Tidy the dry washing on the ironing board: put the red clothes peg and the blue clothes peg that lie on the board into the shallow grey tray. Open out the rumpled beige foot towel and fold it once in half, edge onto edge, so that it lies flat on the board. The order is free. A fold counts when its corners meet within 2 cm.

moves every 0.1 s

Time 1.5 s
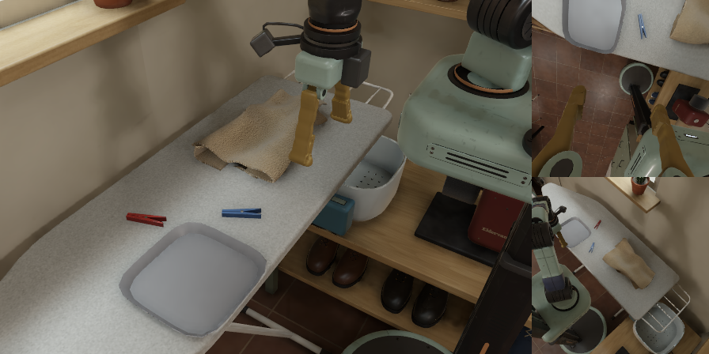C540 R521591380500600500553500585100e563513402

hold
R500502500
R500507500e500507500
R500514500e500515500
R500520500e500520500
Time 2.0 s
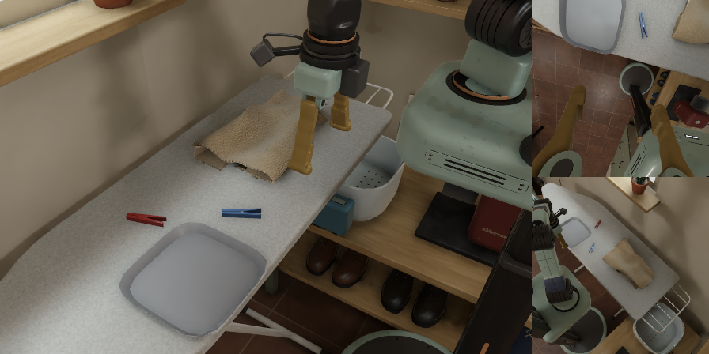C540 R521595380500600500553500585100e562516402

R500525500e499521500
R501525501e499521500
R500522501e500521500
R500520500e500521500
R500520500e500521500
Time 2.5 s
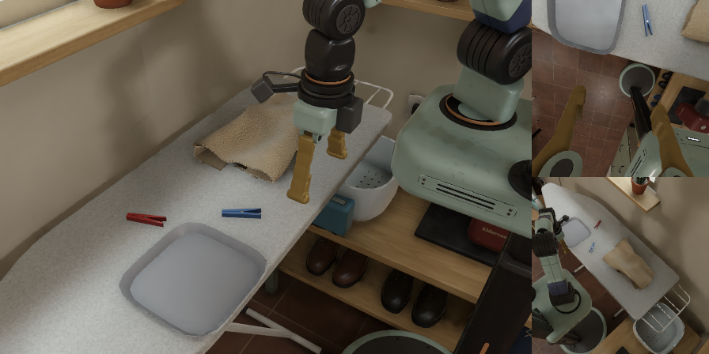C540 R521607380500600500553500585100e562527402

R500520500e500521500
R500520500e501521500
R500521500e500521500
R500521500e500521500
R501520501e501521500
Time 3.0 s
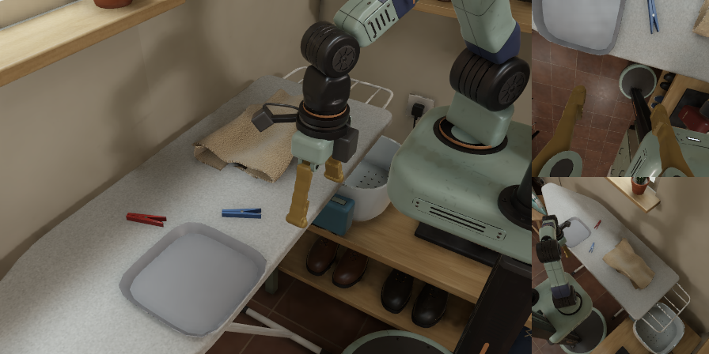C540 R521617380500600500553500585100e562538402

R501521501e501521500
R500519500e501521500
R500514500e501519501
R500506500e502511501
hold
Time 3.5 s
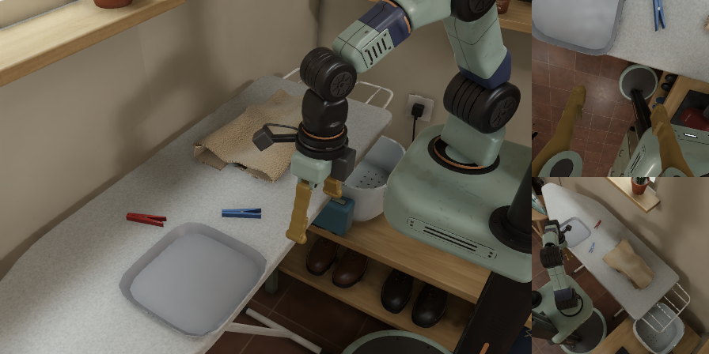C540 R521625380500600500553500585100e563548402

hold
hold
hold
R482500516501491505460
R465499532501482510460
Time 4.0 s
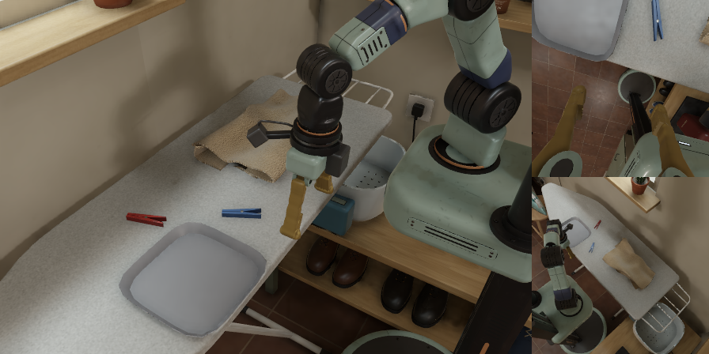C540 R516625384495600500545502589100e562548403

R457502540502478512460
R457506540503478513500
R460510537504480513500
R465511532505482512500
R472511526505485510500
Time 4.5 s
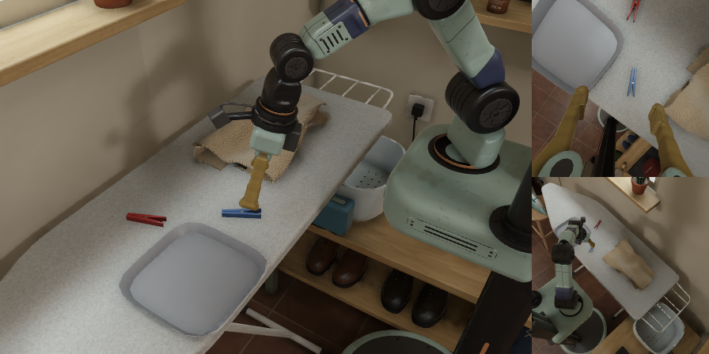C540 R496629402476597499510503599083e556550410

R478510521504489508460
R485507514503493505469
R491504509502495503500
R496502504
hold
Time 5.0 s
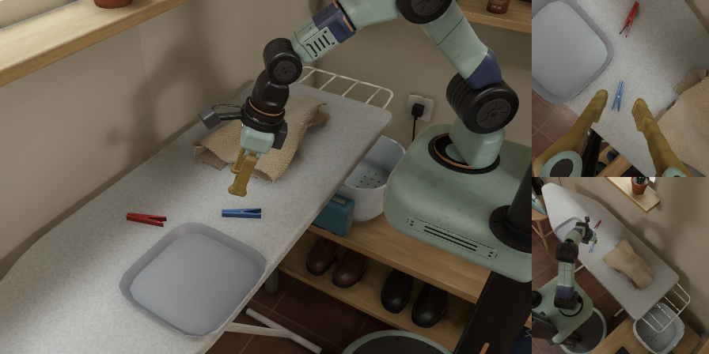C540 R490632407470595500500500600040e553552412

hold
R500500500
hold
hold
R497514502500497501500
R494528503500495501500
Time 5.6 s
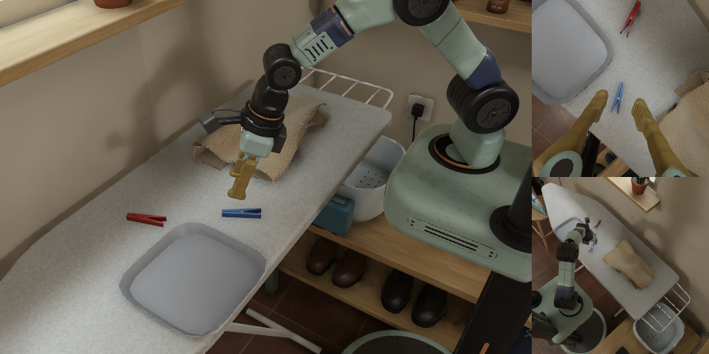C540 R489636408469595499497500600040e552553412

R494532502500495500500
R496529501500497500500
R498524501
R500520501
R500511501
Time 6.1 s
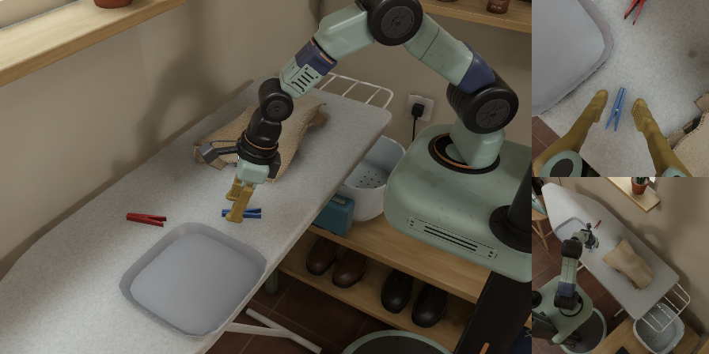C540 R488649408469595498493500600040e545560412

R500504500
R500500500
hold
R500499500500499500460
R500500500
R500501500500500500500
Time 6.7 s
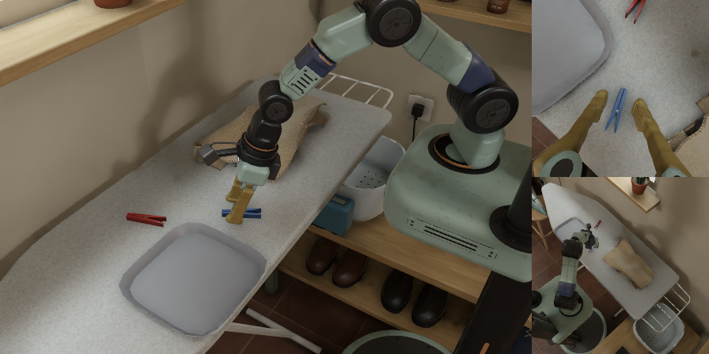C540 R488650408469595498493500600040e544560412

hold
hold
hold
hold
hold
R499498500500500500540
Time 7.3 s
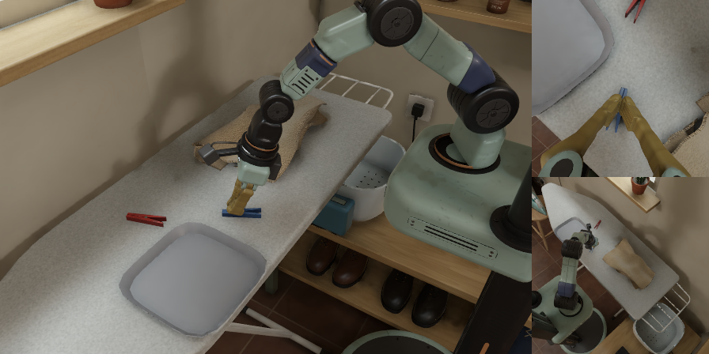C540 R488650408469595498493500600000e544560412

R499496500
R500496500
hold
hold
hold
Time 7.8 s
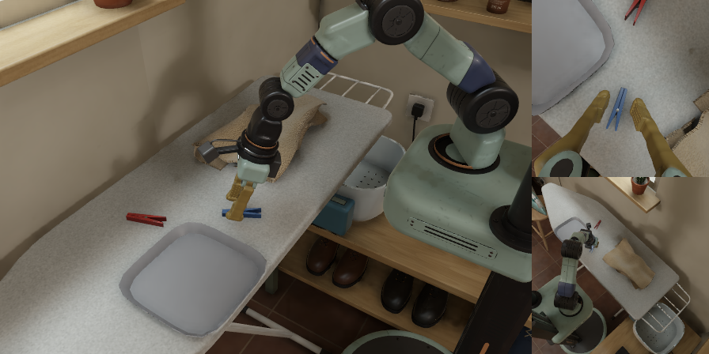C540 R488648408469595498493500600040e545560412

hold
hold
R501506501500503500500
R501510500500506500500
R501508500500505500500
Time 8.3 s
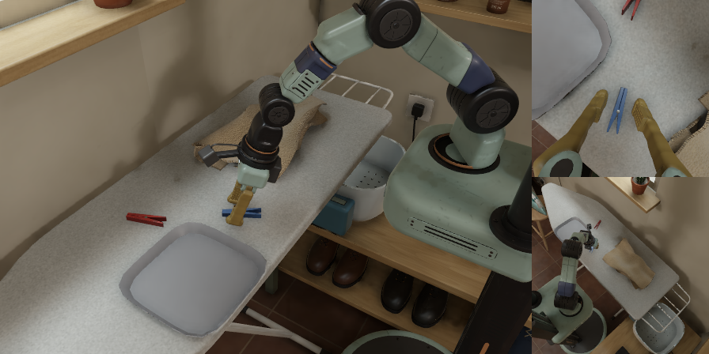C540 R488651408469595499498500600040e544561412

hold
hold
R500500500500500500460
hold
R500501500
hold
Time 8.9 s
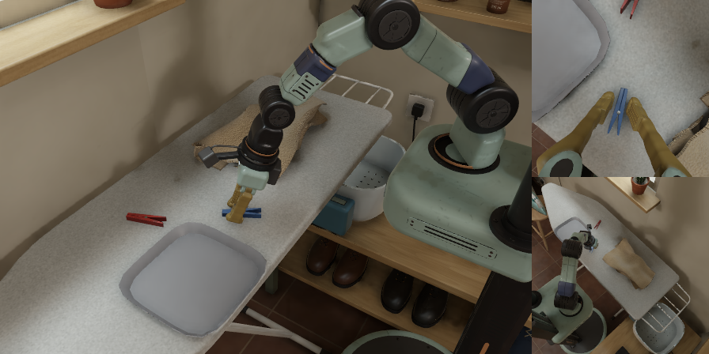C540 R488651408469595500499500600021e544561412

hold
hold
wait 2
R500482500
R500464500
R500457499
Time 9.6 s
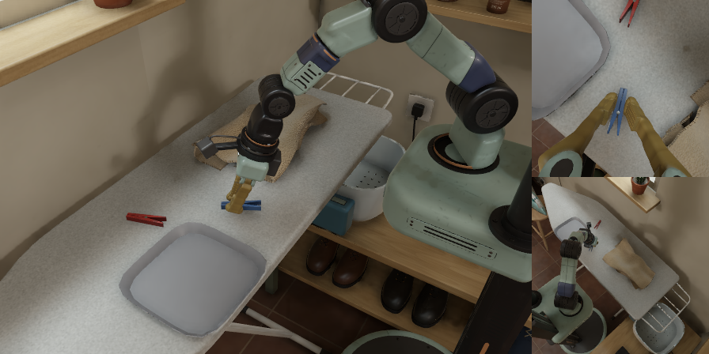C540 R488647408469595500499500600012e547557412

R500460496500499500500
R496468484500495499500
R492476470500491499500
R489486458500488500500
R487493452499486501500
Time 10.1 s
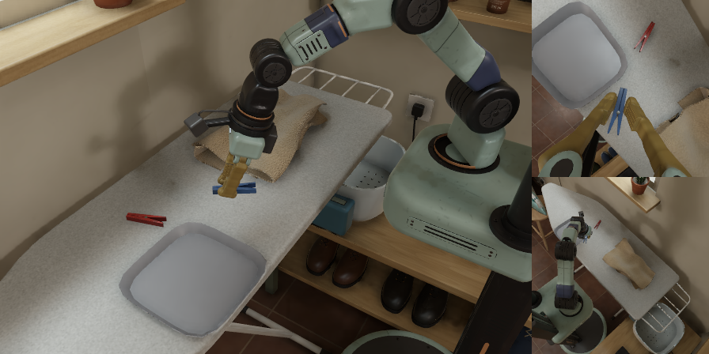C540 R485629397470595497488499599014e550555408

R487500450499486501500
R487505450499486501500
R487510450499486501500
R488515452498486501500
R490519462498489501500
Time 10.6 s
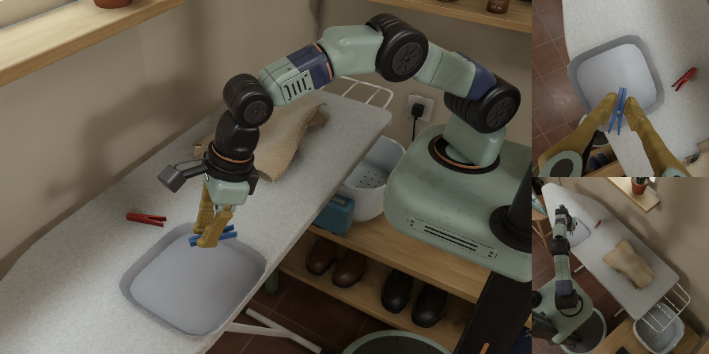C540 R480631373471595490466499594012e543568397

R493522474499492501500
R496525486
R497527495
R498527499
R499525500
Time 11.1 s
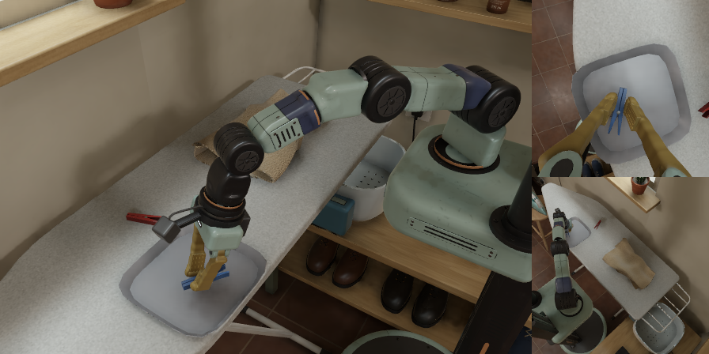C540 R477646364471595486457500590012e539579393

R499516500
R500506500
hold
hold
R500500501500500500524
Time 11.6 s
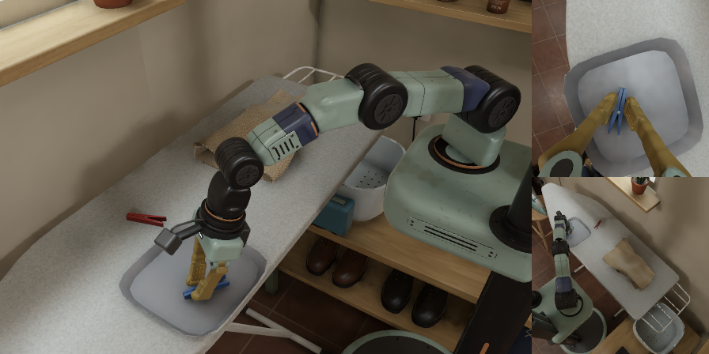C540 R477650363471595486457500591012e539581393

hold
hold
hold
hold
hold
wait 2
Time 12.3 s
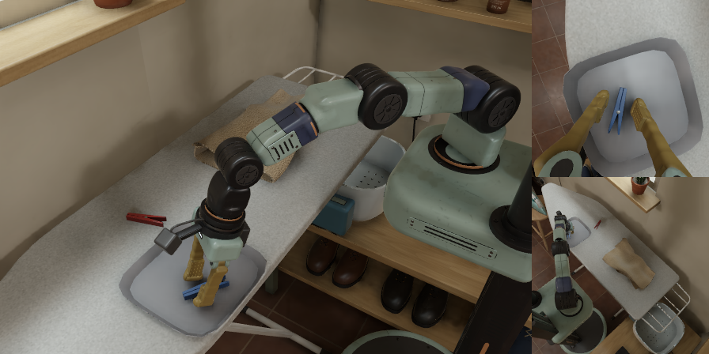C540 R477650364471595486457500591036e539581393

R501477501500500500504
R502455502500499501500
R501451504502495502500
R499461508506489503500
R493474513510481506500
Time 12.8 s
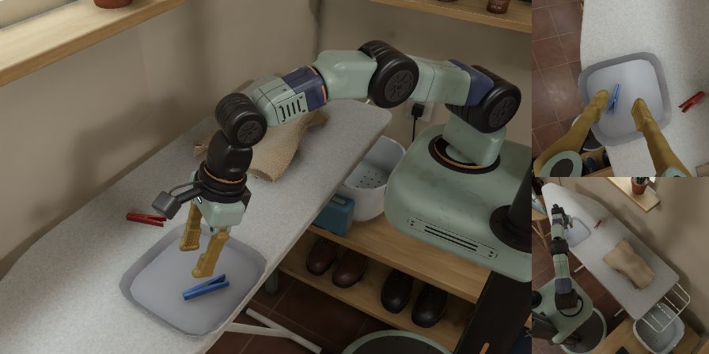C540 R477634365469594487453497588039e541573394

R488486516513475508500
R486493519516471509500
R486495520518470509500
R487496520518470509500
R486497519519470509500
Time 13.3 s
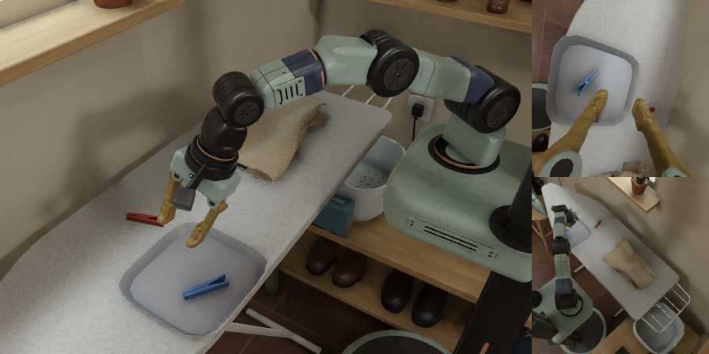C540 R470628375459591495418466546040e541570397

R486497519520470508500
R486499519521470507500
R486500520521471507500
R486501520521471507500
R486501519522472506500
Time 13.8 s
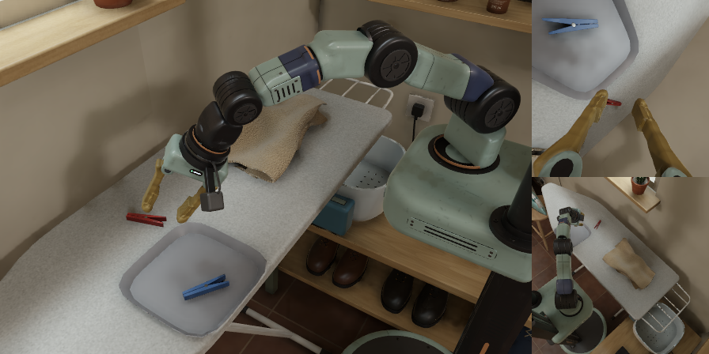C540 R463627384449586502415449489040e541569400

R486502519524472505500
R486504519525473505500
R486505519525473505500
R486506519525474504500
R487506519526475503500
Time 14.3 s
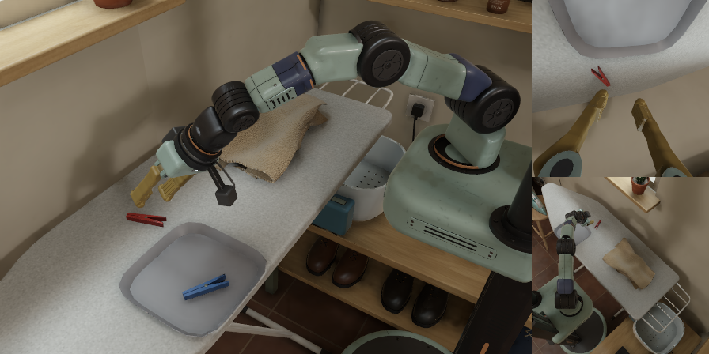C540 R455630395437577510444464425040e539571402

R487506518525478503500
R488506516522480503500
R491505513518484502500
R493504510514487501500
R495502507510491501500
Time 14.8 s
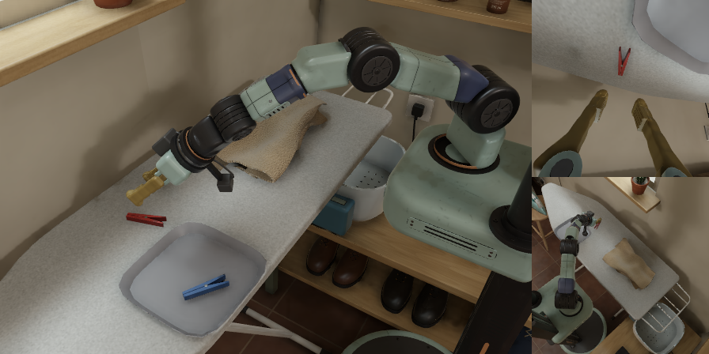C540 R449633402430570514475495403040e537574404

R497501504506495501500
R499500502
R500500501
R500500501500500500500
hold
hold
